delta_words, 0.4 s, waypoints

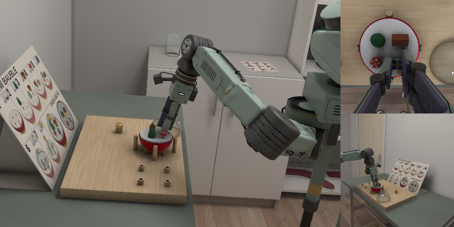R 36 558 1230, -27 96 0, -2 0 100, 13. Camera 671, 3 39 92, 100 -9 0

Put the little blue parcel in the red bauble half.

R down 9 tipaway 0 close 6
